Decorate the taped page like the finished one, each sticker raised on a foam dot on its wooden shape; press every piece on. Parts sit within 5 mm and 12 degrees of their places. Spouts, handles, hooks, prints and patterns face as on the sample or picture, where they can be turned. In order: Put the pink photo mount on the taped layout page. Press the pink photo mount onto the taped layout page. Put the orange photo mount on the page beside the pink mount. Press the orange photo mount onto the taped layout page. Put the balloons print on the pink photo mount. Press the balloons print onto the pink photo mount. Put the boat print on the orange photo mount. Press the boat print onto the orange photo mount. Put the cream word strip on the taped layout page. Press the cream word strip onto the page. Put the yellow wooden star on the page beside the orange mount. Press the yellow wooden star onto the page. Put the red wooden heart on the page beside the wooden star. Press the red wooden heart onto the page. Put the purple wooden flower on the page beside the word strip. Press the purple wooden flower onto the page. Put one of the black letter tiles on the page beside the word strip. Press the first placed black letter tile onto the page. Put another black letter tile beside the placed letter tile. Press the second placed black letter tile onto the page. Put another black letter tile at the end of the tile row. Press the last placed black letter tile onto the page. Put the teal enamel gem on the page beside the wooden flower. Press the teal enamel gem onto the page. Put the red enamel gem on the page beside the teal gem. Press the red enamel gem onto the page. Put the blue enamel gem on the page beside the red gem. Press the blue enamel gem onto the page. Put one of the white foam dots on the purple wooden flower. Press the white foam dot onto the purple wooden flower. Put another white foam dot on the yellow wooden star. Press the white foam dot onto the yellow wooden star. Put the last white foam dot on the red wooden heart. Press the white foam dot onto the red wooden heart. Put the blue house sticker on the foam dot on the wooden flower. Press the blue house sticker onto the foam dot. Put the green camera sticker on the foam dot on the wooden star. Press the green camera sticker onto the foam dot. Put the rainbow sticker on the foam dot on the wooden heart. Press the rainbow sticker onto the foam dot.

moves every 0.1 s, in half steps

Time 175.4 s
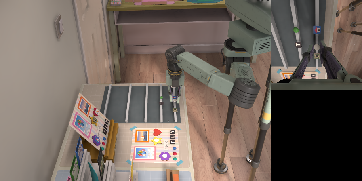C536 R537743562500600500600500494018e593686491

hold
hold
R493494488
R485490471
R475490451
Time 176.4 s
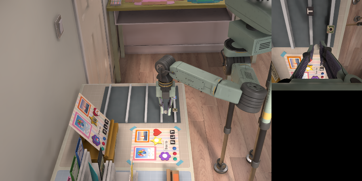C536 R523741535501600501600499494017e600690489

R456508411
R458512419
R465522433
R475530451
R484532473
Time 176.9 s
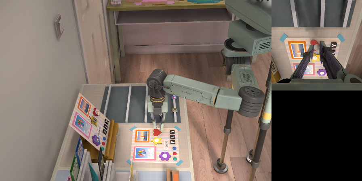C536 R513747517501600501600499494017e599695488

R493526488
R497520496
R500516500
R499512502
R500508500
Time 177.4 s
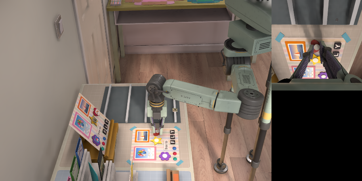C536 R513751517500600500600500494017e599697488

hold
hold
hold
R500500500500500500508
hold
hold
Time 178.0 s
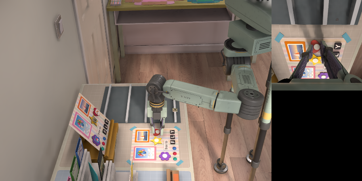C536 R513751517500600500600500494025e599697488

hold
R500496500
R500488500
R500486500500500500483
hold
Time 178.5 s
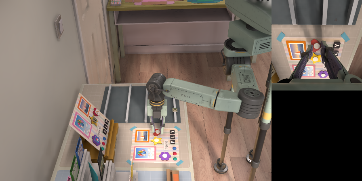C536 R513749517500600500600500494020e599696488

hold
hold
hold
hold
R500502500
R500506500
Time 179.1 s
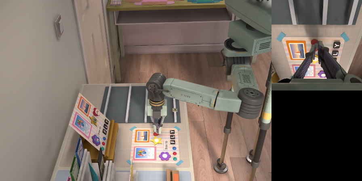C536 R513750517500600500600500494007e599696488

R502512501
R502516501
R500514500
hold
R500512500500500500500
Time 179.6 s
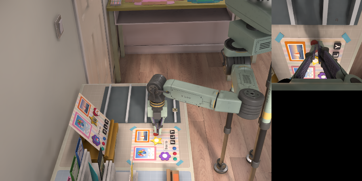C536 R513751517500600500600500494007e599697488

hold
hold
hold
R500502500
R500492500
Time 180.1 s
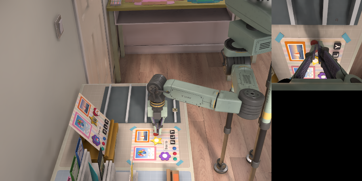C536 R513751517500600500600500494007e599697488

R501480503
R503468508500500500527
R511462525
R518462546
R529470571
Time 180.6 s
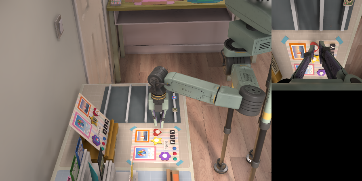C536 R515743522500600500600500494017e599692489

R536482588
R542490599
R541496601
R541498601
R539502600
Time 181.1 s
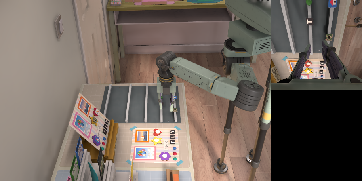C536 R526740547500600500600500494034e596687490

R540504598
R538504593
R534508584
R528510568
R517514548
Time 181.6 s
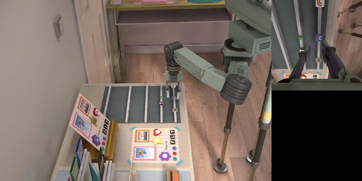C536 R536742570500600500600500494034e585682494

R512516532
R506510516
hold
R500500500
hold
R500502500498500499500
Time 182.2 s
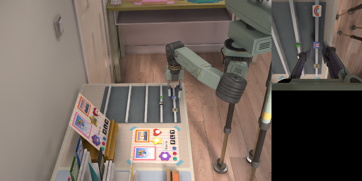C536 R538744574500600500600500494034e582682495

R500514500490500502500
R499524502481500502500
R501524503
R499514502
R500508500500500500500
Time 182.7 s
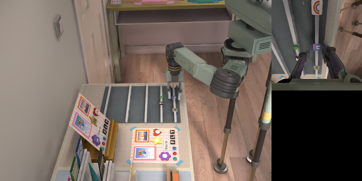C536 R538749575499600491600500494034e577679498

R500502500
hold
R500500500500500500487
R500500500
hold
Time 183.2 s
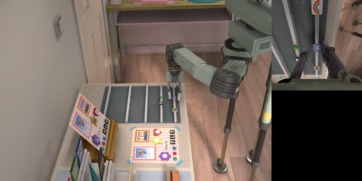C536 R538749575499600491600500494027e576679499

hold
R500500500503500499500
R501500498513500500500
R502502496525500498500
R503502495529500498500
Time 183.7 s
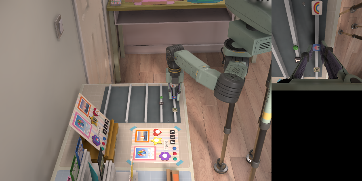C536 R538749574500600501600500494023e581684495

R503502495528500497500
R504500497516500499500
hold
R500500500
R500500500500500500500
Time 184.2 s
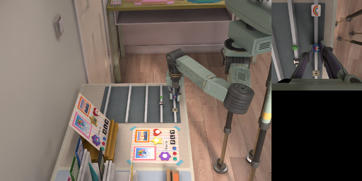C536 R538749574501599514600500494021e589692491

hold
R500492500493500501500
R499482502485500500500
R499476502480500500500
R501476503482500500500
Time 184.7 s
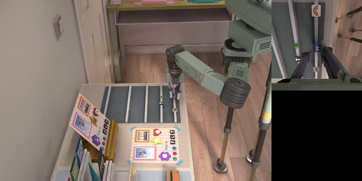C536 R538746574500600505600500494021e585685493

R501484503488500501500
hold
hold
hold
R498492486
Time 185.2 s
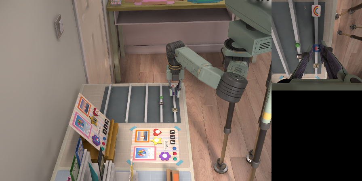C536 R538744574500600500600500494021e582681495

R494486471
R491486449
R486490430
R482492412
R480494400
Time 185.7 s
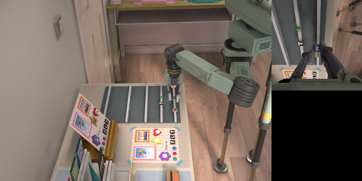C536 R535741559500600500600500494021e595685491

R479494398
R479496398
R480498396
R480500396
R478500395
